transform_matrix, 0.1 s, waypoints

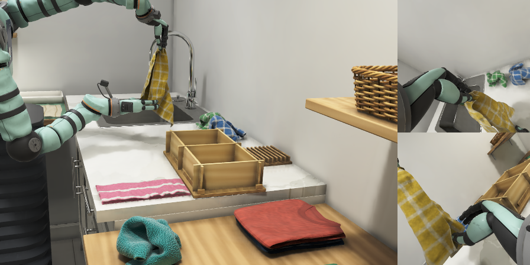R 511 -28 139, 82 57 -4, 57 -82 0, 32, tips 13 17 105, 18 62 106, 3 61 105. L 553 -13 327, 13 11 -98, -76 -63 -18, 0, tips 12 -32 105, 18 -44 106, 4 -43 106. Base. Camera 167 -1450 443, 33 90 -27, 94 -34 3
right matrix: 0.030 0.569 0.821 0.511 0.021 -0.822 0.569 -0.028 0.999 0.000 -0.036 0.139; gripper: 0.032; thumb: 0.013 0.017 0.105; index: 0.018 0.062 0.106; middle: 0.003 0.061 0.105
left matrix: 0.637 -0.760 0.133 0.553 -0.771 -0.626 0.114 -0.013 -0.003 -0.175 -0.985 0.327; gripper: 0.000; thumb: 0.012 -0.032 0.105; index: 0.018 -0.044 0.106; middle: 0.004 -0.043 0.106
base: 0.000 0.000 0.000

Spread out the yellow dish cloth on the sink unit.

right matrix: 0.029 0.582 0.813 0.511 0.024 -0.813 0.582 -0.028 0.999 0.002 -0.038 0.139; middle: 0.003 0.061 0.106
left matrix: 0.634 -0.761 0.136 0.553 -0.773 -0.624 0.113 -0.013 -0.001 -0.177 -0.984 0.327; thumb: 0.014 -0.046 0.101; index: 0.017 -0.036 0.103; middle: 0.003 -0.040 0.104
